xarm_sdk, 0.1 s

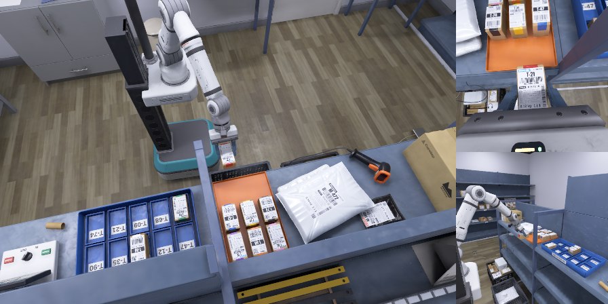R 260 -592 107, 5 -51 -86, -100 -8 -1, 57. Base. Camera 193 -1120 1112, 6 47 -88, 99 -16 -1
arm.set_servo_cartesian([259.6, -591.6, 106.7, -179.4, -30.6, -85.8])
arm.set_gripper_position(441)
base.move(0.0, 0.0, 0.0)

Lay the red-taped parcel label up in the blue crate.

arm.set_servo_cartesian([221.3, -569.4, 107.7, -179.6, -30.3, -85.8])
arm.set_gripper_position(420)
base.move(0.0, 0.1, 0.0)
